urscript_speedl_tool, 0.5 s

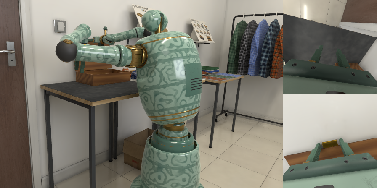R -382 -17 1783, -75 5 66, 66 0 75, 60. L -351 153 1266, -15 98 14, -74 -20 65, 45. Base. Camera 1094, 1 22 98, 100 -4 0

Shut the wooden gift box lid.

speedl(in_tool([0.001, -0.001, 0.006, 0.00, 0.00, 0.00]), a=5) # right
rq_move(115) # right
speedl(in_tool([0.000, 0.000, 0.000, 0.00, 0.00, 0.00]), a=5) # left
rq_move(151) # left
set_base([0.000, 0.000, 0.000])
